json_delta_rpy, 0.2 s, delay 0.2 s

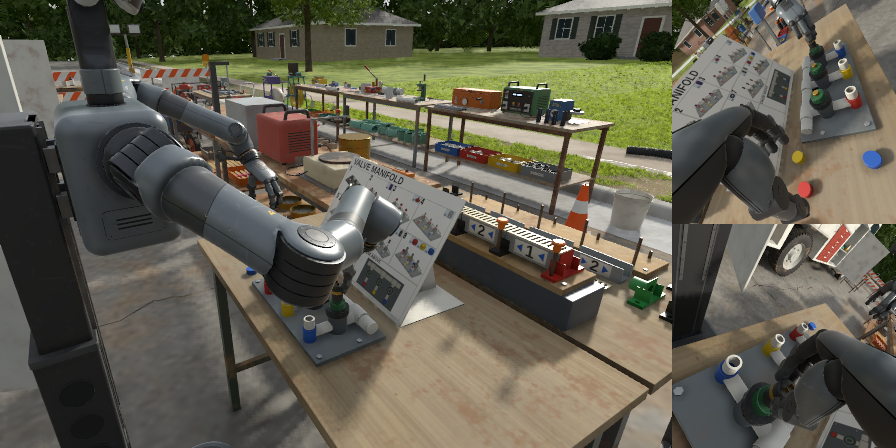R 446 -178 140, 0 -1 -100, -36 93 -1, 21, tips 16 32 123, 25 67 124, 6 71 124, -13 40 66. L 463 298 205, 0 0 -100, -45 89 0, 69, tips 17 -4 124, 27 -89 125, 6 -90 125, -13 -40 66. Base. Camera -14 -903 665, 49 78 -39, 85 -53 0

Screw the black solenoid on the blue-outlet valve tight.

{"right": {"position": {"x": -0.5, "y": 1.5, "z": -0.6}, "rotation": {"roll": 0.2, "pitch": -0.1, "yaw": -20.5}, "grip": 0.04, "thumb": {"thumb_x": 0.6, "thumb_y": 5.6, "thumb_z": -3.7}, "index": {"index_x": 0.0, "index_y": -3.8, "index_z": -1.8}, "middle": {"middle_x": 0.0, "middle_y": -3.2, "middle_z": -1.9}, "ring": {"ring_x": 0.0, "ring_y": 0.0, "ring_z": -1.3}}}
